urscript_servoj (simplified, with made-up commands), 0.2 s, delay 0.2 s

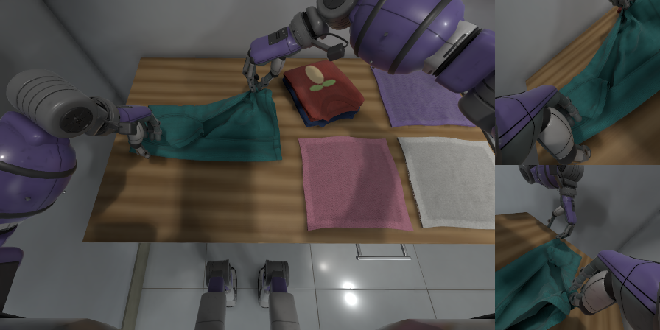R joints 98 33 -77 78 112 -58 -59, 545 -27 881, 0 17 -99, 0 99 17, 0, tips 18 45 122, 24 58 126, 4 53 124, -13 50 122. L joints 33 46 -12 132 38 -92 31, 399 235 836, -20 2 -98, -97 10 20, 42, tips 14 -19 124, 21 -75 125, 4 -75 125, -12 -76 122. Torso joints 406. Base. Head 0 66. Camera 155 0 1262, 41 0 -91, 0 -100 0
right: servoj([1.7058, 0.5803, -1.3517, 1.3602, 1.9569, -1.0136, -1.0378])
right: rq_move(255)
right: set_thumb([0.018, 0.045, 0.122])
right: set_index([0.024, 0.058, 0.126])
right: set_middle([0.004, 0.053, 0.124])
right: set_ring([-0.013, 0.050, 0.122])
left: servoj([0.5688, 0.8063, -0.2148, 2.2955, 0.6622, -1.6059, 0.5392])
left: rq_move(145)
left: set_thumb([0.014, -0.019, 0.124])
left: set_index([0.021, -0.075, 0.125])
left: set_middle([0.004, -0.075, 0.125])
left: set_ring([-0.012, -0.076, 0.122])
set_torso([0.406])
set_base([0.000, 0.000, 0.0000])
set_head([0.0013, 1.1499])

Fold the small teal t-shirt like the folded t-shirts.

right: servoj([1.6990, 0.5536, -1.3459, 1.3057, 1.9622, -1.0241, -1.0704])
right: set_thumb([0.019, 0.068, 0.111])
right: set_index([0.020, 0.040, 0.118])
right: set_middle([0.004, 0.048, 0.121])
left: set_thumb([0.015, -0.019, 0.124])
